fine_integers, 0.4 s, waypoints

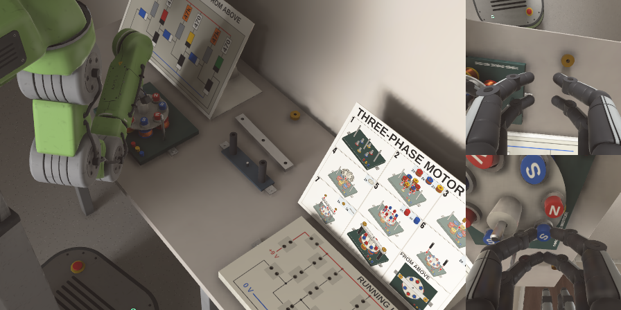R 389 62 855, 0 35 -94, -100 7 2, 14, tips 18 -14 146, 18 16 146, -18 6 142, -18 -6 143. L 379 196 889, 0 0 -100, 13 99 0, 24, tips 18 20 147, 18 -20 147, -18 -20 147, -18 20 146. Base. Camera -352 -910 2005, 52 41 -75, 62 -78 0
38890,6233,85549,-19584,21021,3716,1362,1822,-1398,14637,1842,1564,14623,-1842,552,14219,-1842,-609,14254,37917,19627,88949,2117,31333,-23,2433,1827,2012,14699,1842,-2021,14707,-1842,-2023,14677,-1842,2004,14646,0,0,0

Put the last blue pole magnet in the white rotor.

40391,7010,85491,-16647,23109,3215,0,1822,-14,14026,1842,-343,13773,-1842,-271,13836,-1842,195,13868,37908,19628,88952,2117,31333,-31,2437,1827,2014,14704,1842,-2012,14711,-1842,-2001,14672,-1842,1987,14638,-4,-6,-2
